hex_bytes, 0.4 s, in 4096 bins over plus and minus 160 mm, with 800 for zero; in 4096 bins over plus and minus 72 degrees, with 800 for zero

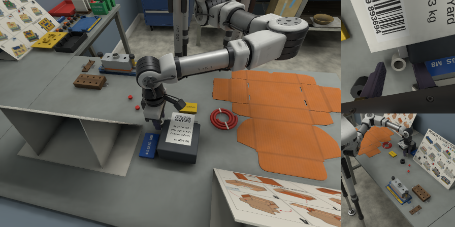R -75 495 329, 0 100 0, -20 0 -98, 44. Base. Camera 524, -6 81 59, 100 7 0

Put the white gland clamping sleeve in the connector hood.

80280180E7F57F7800F65800800800
